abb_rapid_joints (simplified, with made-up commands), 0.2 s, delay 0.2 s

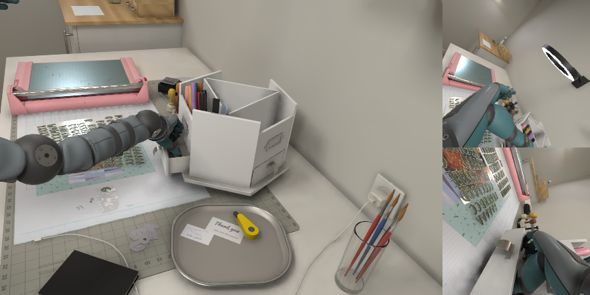R joints 55 26 -23 32 59 -35 -77, 677 -358 70, 43 -38 -82, 76 65 10, 22, tips 16 21 107, 17 72 108, 6 44 70, -10 40 63, -21 39 57. L joints 79 9 -56 121 15 -98 147, 472 -95 472, 56 -82 -16, -81 -57 10, 96, tips 15 12 123, 21 -106 124, 4 -106 125, -13 -107 122, -28 -104 102. Torso joints 717. Camera -56 -708 619, 80 24 -55, 34 -94 9
T_ROB_R: MoveAbsJ [54.8,26.4,-22.5,31.6,58.8,-34.5,-76.7], v10, fine, tool0;
T_ROB_R: g_MoveTo 22.5;
T_ROB_R: Set_thumb [16.2,20.8,106.6];
T_ROB_R: Set_index [17.0,72.3,107.9];
T_ROB_R: Set_middle [6.2,44.3,70.4];
T_ROB_R: Set_ring [-9.8,40.5,62.7];
T_ROB_R: Set_little [-21.2,39.4,56.9];
T_ROB_L: MoveAbsJ [79.5,9.3,-56.1,120.8,15.1,-97.7,146.9], v10, fine, tool0;
T_ROB_L: g_MoveTo 96.0;
T_ROB_L: Set_thumb [15.1,12.0,123.1];
T_ROB_L: Set_index [21.1,-105.7,124.2];
T_ROB_L: Set_middle [4.0,-106.2,125.3];
T_ROB_L: Set_ring [-12.5,-106.9,121.5];
T_ROB_L: Set_little [-28.1,-104.4,102.2];
Set_torso [716.6];

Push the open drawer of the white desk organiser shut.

T_ROB_R: MoveAbsJ [54.2,26.9,-22.7,33.1,58.2,-35.0,-75.5], v30, fine, tool0;
T_ROB_R: Set_index [17.0,71.7,108.0];
T_ROB_R: Set_middle [6.2,43.3,71.4];
T_ROB_R: Set_ring [-9.8,40.5,63.7];
T_ROB_R: Set_little [-21.2,39.4,57.9];
